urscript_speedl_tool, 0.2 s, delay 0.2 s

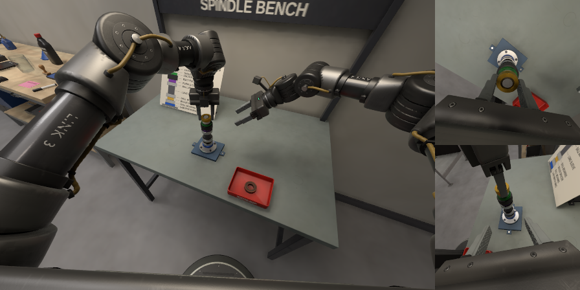R 87 394 518, -76 64 10, 13 0 99, 72. L -49 409 534, 0 100 0, 100 0 1, 42. Camera 624, 0 74 67, 100 0 0

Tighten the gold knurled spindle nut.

speedl(in_tool([0.000, 0.000, 0.000, 0.00, 0.00, 0.00]), a=5) # right
rq_move(89) # right
speedl(in_tool([-0.002, 0.001, 0.001, 0.00, -0.01, 2.11]), a=5) # left
rq_move(178) # left
